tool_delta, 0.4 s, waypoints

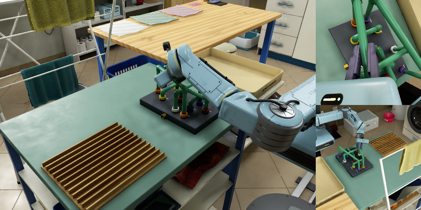R 54 459 905, -10 65 75, 83 -37 43, 13. Camera 612, 0 54 84, 100 0 0

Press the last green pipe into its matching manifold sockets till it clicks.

R488494514500500500487
